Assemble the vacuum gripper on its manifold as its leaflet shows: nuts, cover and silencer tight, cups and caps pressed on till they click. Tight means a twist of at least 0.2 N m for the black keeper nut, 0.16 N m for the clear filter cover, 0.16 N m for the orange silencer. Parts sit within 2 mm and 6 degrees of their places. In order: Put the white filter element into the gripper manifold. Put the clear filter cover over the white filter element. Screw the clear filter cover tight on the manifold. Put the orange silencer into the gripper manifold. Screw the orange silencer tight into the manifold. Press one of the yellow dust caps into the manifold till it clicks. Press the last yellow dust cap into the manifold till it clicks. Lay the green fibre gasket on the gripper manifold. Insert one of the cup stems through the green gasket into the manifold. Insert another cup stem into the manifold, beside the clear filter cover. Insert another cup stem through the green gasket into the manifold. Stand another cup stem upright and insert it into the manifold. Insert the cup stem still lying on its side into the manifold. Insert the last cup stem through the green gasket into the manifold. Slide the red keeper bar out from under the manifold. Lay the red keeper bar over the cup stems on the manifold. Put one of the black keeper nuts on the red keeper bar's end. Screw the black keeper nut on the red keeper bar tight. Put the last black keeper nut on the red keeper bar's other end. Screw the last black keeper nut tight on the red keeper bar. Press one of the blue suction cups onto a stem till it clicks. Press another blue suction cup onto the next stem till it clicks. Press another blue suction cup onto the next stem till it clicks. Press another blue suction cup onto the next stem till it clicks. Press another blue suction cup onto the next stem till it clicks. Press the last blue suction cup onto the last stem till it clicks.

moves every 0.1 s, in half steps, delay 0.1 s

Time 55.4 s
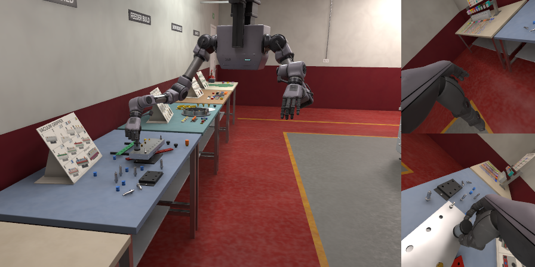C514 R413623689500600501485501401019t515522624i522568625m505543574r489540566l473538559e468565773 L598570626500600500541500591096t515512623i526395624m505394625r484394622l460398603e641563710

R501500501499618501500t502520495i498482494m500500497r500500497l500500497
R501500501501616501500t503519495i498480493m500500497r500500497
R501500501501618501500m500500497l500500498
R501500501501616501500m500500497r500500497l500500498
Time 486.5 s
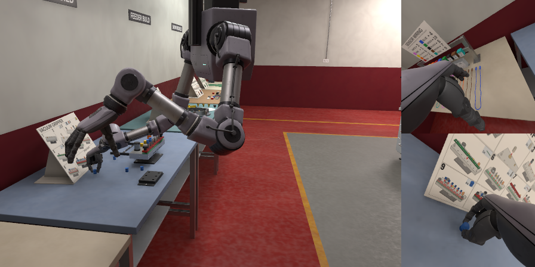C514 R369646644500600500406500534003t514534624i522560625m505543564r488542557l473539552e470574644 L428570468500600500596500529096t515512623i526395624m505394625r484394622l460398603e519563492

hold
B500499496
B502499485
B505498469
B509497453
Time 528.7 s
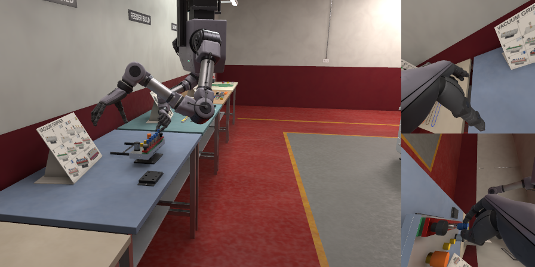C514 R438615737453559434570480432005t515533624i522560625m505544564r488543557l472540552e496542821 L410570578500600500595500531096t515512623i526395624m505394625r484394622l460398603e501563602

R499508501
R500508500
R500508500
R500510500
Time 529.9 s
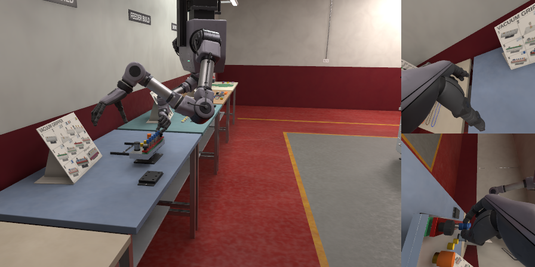C514 R438618737453559434570480432005t515533624i522561625m505544564r488543557l472540552e497545818 L410570578500600500595500531096t515512623i526395624m505394625r484394622l460398603e501563602

R500508500t502510498i499490497l500500499
Rt503511497i499488496r500500499
Rt504512496i499486495m500501499
Rt505513496i499485494
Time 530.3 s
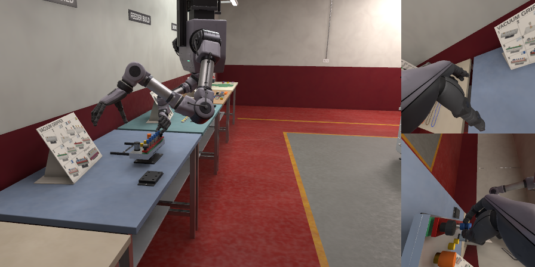C514 R438619737452558434570480432003t514534624i522561625m505544564r488543556l472540551e497545818 L410570578500600500595500531096t515512623i526395624m505394625r484394622l460398603e501563602

Rt505514496i499484494
hold
R500500500
R500494500
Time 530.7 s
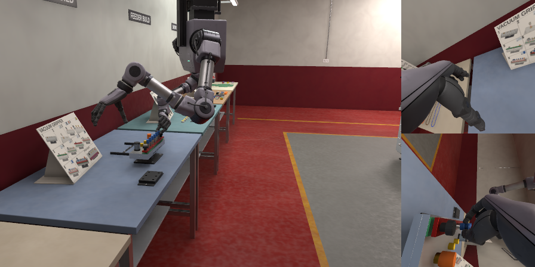C514 R438619737452558434570480432004t514534624i522560625m505545563r488543556l472540551e497545818 L410570578500600500595500531096t515512623i526395624m505394625r484394622l460398603e501563602

R500494500
Rt504513496i499487495
Rt503511497i499489496
Rt503513496i499487495
Rt503515495i499486494
Ri499485494
R500500500
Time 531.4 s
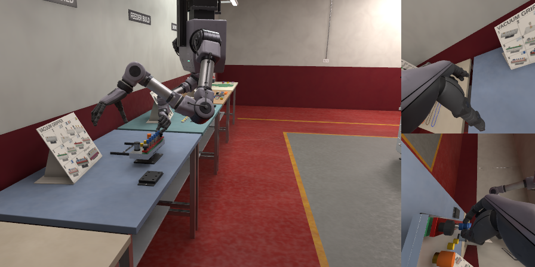C514 R438618737453559434570481432004t515533624i522560625m505545563r488543556l472540551e497545819 L410570578500600500595500531096t515512623i526395624m505394625r484394622l460398603e501563602

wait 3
R500498500500502500500t503513496i499488496
R500498500500506500500t501506498i499495498
R501498499500506500500t500499500i500500499
R501498499500506500500i500501500
R500498500500506500500t500499500
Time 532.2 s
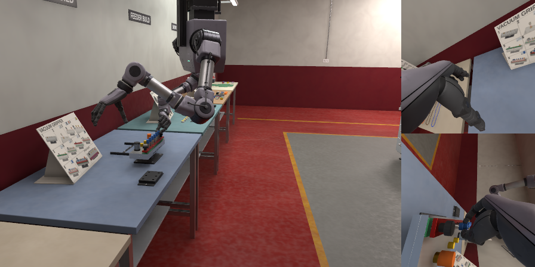C514 R438618737451559436569481430005t515533624i522560625m505545563r488543556l472540551e498544819 L410570578500600500595500531096t515512623i526395624m505394625r484394622l460398603e501563602

R500500500500506500500i500501500
R503496503t500498500i500502500
R506490506501500499500t500499500i500501500
R504472510507490496500t500495500i500504500m500500501r500500501l500500501
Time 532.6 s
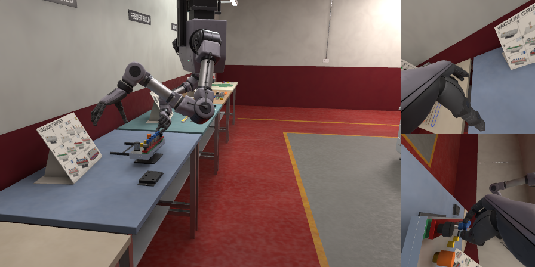C514 R438618737448559438566481427008t515531624i522562625m505545563r488543556l472540551e499543819 L410570578500600500595500531096t515512623i526395624m505394625r484394622l460398603e501563602

R500454506513482490500t501492500i501508500m500499505r500498505l500499504
R494440500519474488500t500489500i501511500m500498507r500499505l501498505
R492438494520472486500t500488500i501512501m500498508r500499505l501498506
R490452490517476489500t500491500m500500506r500499505
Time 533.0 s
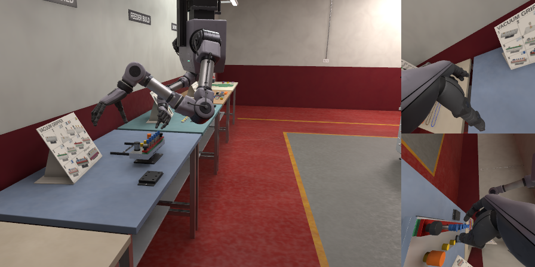C514 R439610738459566438573482433019t515523624i523570625m505544567r488541560l473539555e491536827 L410570578500600500595500531096t515512623i526395624m505394625r484394622l460398603e501563602

R492472491513484493500m500500504l500500503
R497488494r500499503
R499496499l500500501
R500500500500500500500m500500501r500500501
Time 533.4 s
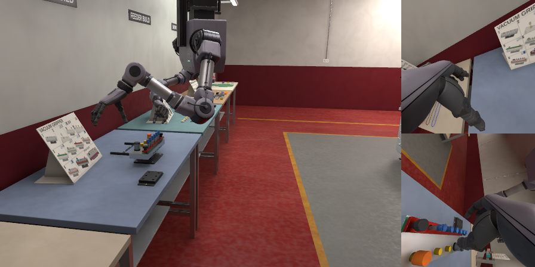C514 R438603736471574440579484441031t515515624i523578626m505543573r489540565l473538559e484536828 L410570578500600500595500531096t515512623i526395624m505394625r484394622l460398603e501563602

Rr500500501
hold
R500498500
R500490500e499490501 L500490500e500490500
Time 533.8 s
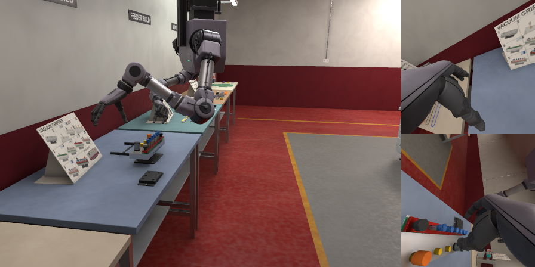C514 R438603736471574440579484441032t515514624i523578626m505543574r489540566l473538559e485536828 L410570578500600500595500531096t515512623i526395624m505394625r484394622l460398603e501563602

R500476500e500476500 L500476500e500476500
R500460500e497458503 L500458500e499460499
R500448500e488444508 L500448500e497454497
R500444500e487440510 L500446500e496452496
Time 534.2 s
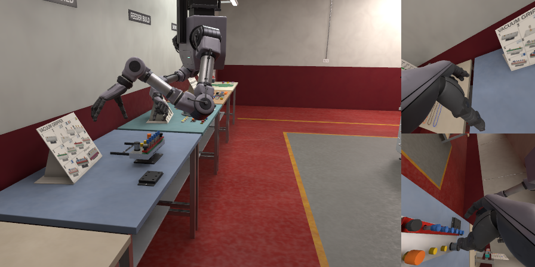C514 R438597736471574440579484441032t515514624i523578626m505543574r489540566l473538559e484532828 L410564578500600500595500531096t515512623i526395624m505394625r484394622l460398603e501559602

R499452501e493450504 L500454500e499456499
R500458500e500456500 L500456500e500456500
R500460500e503460497 L500458500e500458500
R500466500e509468492 L500464500e503460503
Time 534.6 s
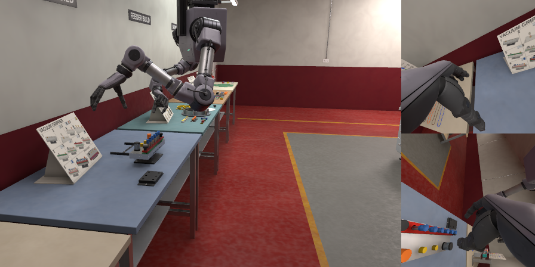C514 R438587736471574440579484441032t515514624i523578626m505543574r489540566l473538559e482520830 L410554578500600500595500531096t515512623i526395624m505394625r484394622l460398603e500550602

R500476500e514482486 L500478500e504468507
hold
hold
hold
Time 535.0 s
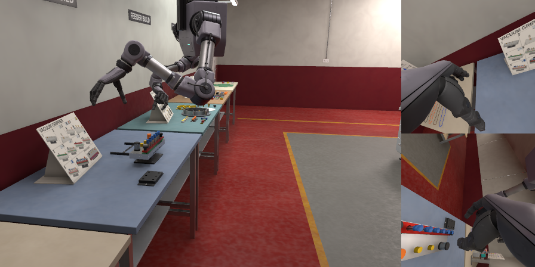C514 R438583736471574440579484441032t515514624i523578626m505543574r489540566l473538559e485516828 L410550578500600500595500531096t515512623i526395624m505394625r484394622l460398603e501543603

hold
hold
hold
hold
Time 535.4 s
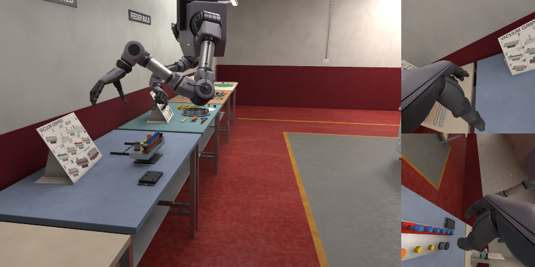C514 R438583736471574440579484441032t515514624i523578626m505543574r489540566l473538559e484516828 L410550578500600500595500531096t515512623i526395624m505394625r484394622l460398603e501544602

hold
hold
hold
hold
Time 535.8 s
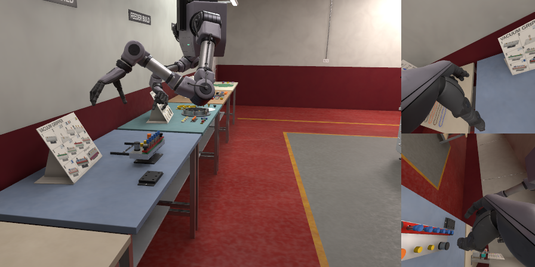C514 R438583736471574440579484441032t515514624i523578626m505543574r489540566l473538559e484516828 L410550578500600500595500531096t515512623i526395624m505394625r484394622l460398603e501544602

done
